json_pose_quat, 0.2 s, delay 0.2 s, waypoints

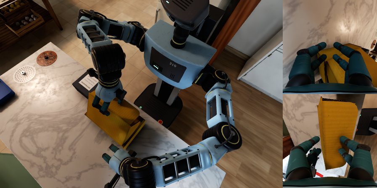R 463 -36 1116, 21 0 -98, -98 -2 -21, 48, tips 19 -32 131, 19 32 130, -19 32 131, -19 -32 131. L 592 83 1015, 9 -51 -85, -2 -86 51, 16, tips 18 16 131, 19 -16 131, -19 -16 131, -19 16 131. Base. Camera 553 164 1616, -35 -25 -90, -62 78 3
{"right": {"position": [0.463, -0.036, 1.116], "rotation": [0.073, -0.709, 0.698, -0.073], "gripper": 0.048, "thumb": [0.019, -0.032, 0.131], "index": [0.019, 0.032, 0.130], "middle": [-0.019, 0.032, 0.131], "ring": [-0.019, -0.032, 0.131]}, "left": {"position": [0.592, 0.083, 1.015], "rotation": [0.266, 0.963, 0.004, 0.045], "gripper": 0.016, "thumb": [0.018, 0.016, 0.131], "index": [0.019, -0.016, 0.131], "middle": [-0.019, -0.016, 0.131], "ring": [-0.019, 0.016, 0.131]}, "base": [0.000, 0.000, 0.000]}

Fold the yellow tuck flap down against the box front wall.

{"right": {"position": [0.464, -0.037, 1.115], "rotation": [0.074, -0.709, 0.698, -0.074], "gripper": 0.049, "thumb": [0.019, -0.033, 0.131], "index": [0.019, 0.032, 0.131], "middle": [-0.019, 0.031, 0.130]}, "left": {"position": [0.590, 0.062, 0.997], "rotation": [0.285, 0.959, 0.007, 0.002], "gripper": 0.017, "ring": [-0.019, 0.015, 0.131]}}
